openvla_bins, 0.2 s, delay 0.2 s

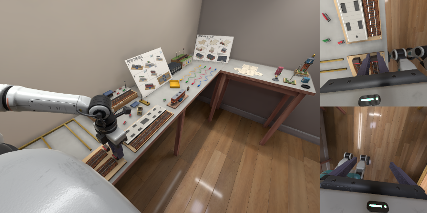R 385 157 85, 0 78 63, 80 38 -47, 128. L -183 202 567, 0 78 63, 80 37 -46, 25. Base. Head 37 39. Camera 552, 0 -78 -63

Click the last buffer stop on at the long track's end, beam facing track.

128 128 128 128 128 128 255 128 132 130 128 128 128 0 128 128 128 128 128
